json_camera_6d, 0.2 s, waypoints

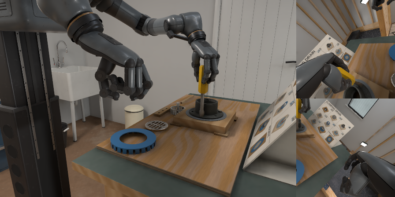R -48 5 406, 1 96 27, 96 6 -26, 9, tips 17 29 107, 25 64 109, 6 44 75, -13 40 67. L 190 -69 714, 2 96 27, -44 -24 87, 19, tips 17 -29 123, 25 -63 124, 6 -66 124, -13 -40 62. Base. Camera 319, 0 -96 -27
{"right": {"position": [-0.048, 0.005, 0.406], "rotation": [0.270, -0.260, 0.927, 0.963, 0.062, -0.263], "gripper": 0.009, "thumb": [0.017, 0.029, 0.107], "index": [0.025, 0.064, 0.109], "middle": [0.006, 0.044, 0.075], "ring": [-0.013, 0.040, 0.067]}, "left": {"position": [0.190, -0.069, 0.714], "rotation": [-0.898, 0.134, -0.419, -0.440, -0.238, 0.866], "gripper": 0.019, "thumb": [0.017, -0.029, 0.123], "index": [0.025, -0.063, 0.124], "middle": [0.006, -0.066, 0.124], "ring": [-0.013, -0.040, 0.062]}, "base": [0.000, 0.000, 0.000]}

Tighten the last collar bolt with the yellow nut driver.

{"right": {"position": [-0.047, 0.005, 0.406], "rotation": [0.270, -0.260, 0.927, 0.963, 0.063, -0.262], "gripper": 0.009, "thumb": [0.017, 0.029, 0.107], "index": [0.026, 0.064, 0.109], "middle": [0.006, 0.044, 0.075], "ring": [-0.013, 0.040, 0.067]}, "left": {"position": [0.189, -0.068, 0.716], "rotation": [-1.000, 0.014, -0.016, -0.019, -0.277, 0.961], "gripper": 0.004, "thumb": [0.019, -0.055, 0.114], "index": [0.024, -0.051, 0.120], "middle": [0.006, -0.050, 0.118], "ring": [-0.013, -0.040, 0.059]}, "base": [0.000, 0.000, 0.000]}
